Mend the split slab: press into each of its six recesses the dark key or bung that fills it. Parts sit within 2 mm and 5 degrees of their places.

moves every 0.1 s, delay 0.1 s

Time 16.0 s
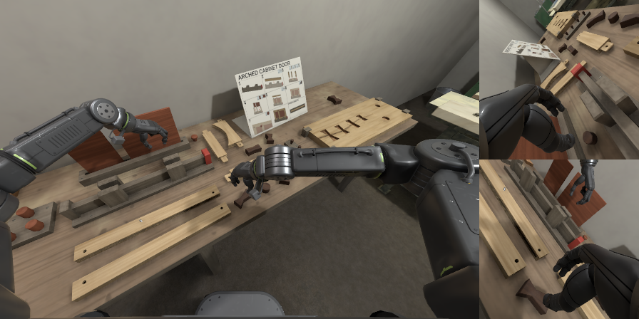C548 R502620326500600500425500566036t513514605i520562606m505563605r492534556l482533551e593563297 L423612370493599511418500443037t513485604i520435605m505434605r492466555l482467550e388566282 E500548

R500509499i500501500m500501500 L498523504
R500505499 L498513501
Ri500502500
L501501499
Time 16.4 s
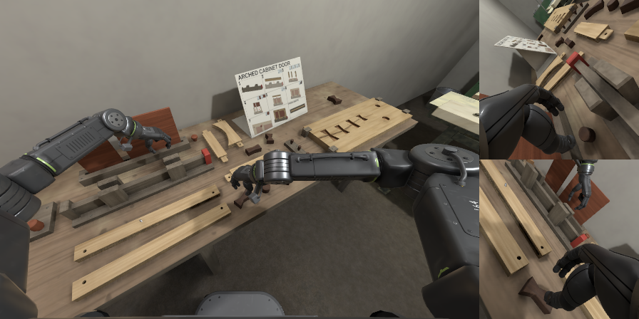C548 R502623326500600500425500566032t513517604i520562605m505562605r492534555l483533549e593566297 L422621373492599512418500443041t513487604i520434605m505434606r492466556l482467550e391570284 E500548

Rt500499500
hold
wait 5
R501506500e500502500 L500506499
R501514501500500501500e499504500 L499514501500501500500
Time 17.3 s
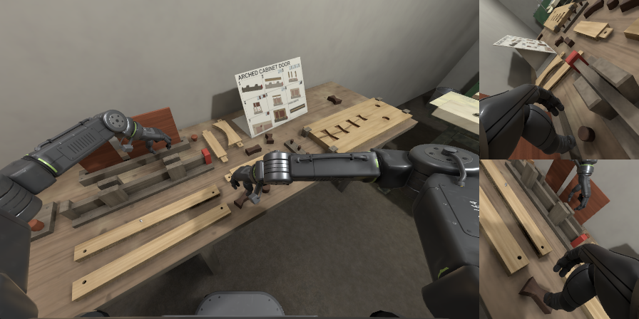C548 R502624326500600500425500566034t513516604i520562605m505563605r492534555l483533550e593566297 L422622373492599512418500443041t513488604i520434605m505434606r492466556l482467550e391570284 E500548

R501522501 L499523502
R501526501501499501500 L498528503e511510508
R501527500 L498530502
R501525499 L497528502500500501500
